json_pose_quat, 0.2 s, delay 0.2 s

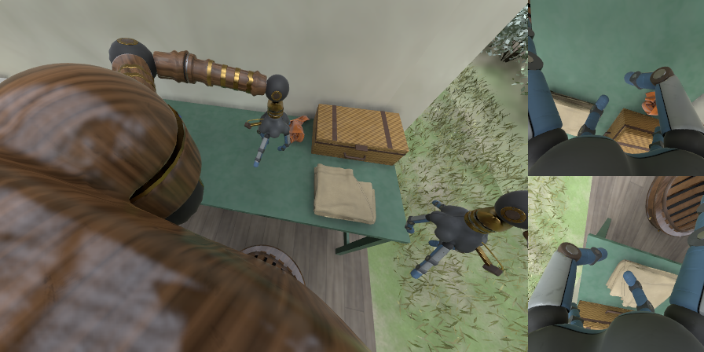R 522 -330 1000, 0 0 -100, 0 100 0, 50, tips 0 -35 179, 146 0 157, 0 35 179, -146 0 157. L 543 330 999, 0 0 -100, -9 100 0, 50, tips 0 34 179, 146 0 157, 0 -35 179, -146 0 158. Base. Head 37 60. Camera 89 39 1642, 39 30 -87, 60 -80 0
{"right": {"position": [0.522, -0.330, 1.000], "rotation": [0.001, 0.002, 1.000, -0.002], "gripper": 0.050, "thumb": [0.000, -0.035, 0.179], "index": [0.146, 0.000, 0.157], "middle": [0.000, 0.035, 0.179], "ring": [-0.146, 0.000, 0.157]}, "left": {"position": [0.543, 0.330, 0.999], "rotation": [0.001, 0.047, -0.999, 0.001], "gripper": 0.050, "thumb": [0.000, 0.034, 0.179], "index": [0.146, 0.000, 0.157], "middle": [0.000, -0.035, 0.179], "ring": [-0.146, 0.000, 0.158]}, "base": [0.000, 0.000, 0.000], "head": [0.648, 1.049]}

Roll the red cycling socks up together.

{"right": {"rotation": [0.001, 0.002, 1.000, -0.003], "index": [0.147, 0.000, 0.157], "middle": [0.000, 0.034, 0.179], "ring": [-0.146, 0.000, 0.158]}, "left": {"position": [0.543, 0.330, 0.998], "thumb": [0.000, 0.035, 0.179], "middle": [0.000, -0.035, 0.180]}, "base": [-0.023, 0.106, 0.060]}
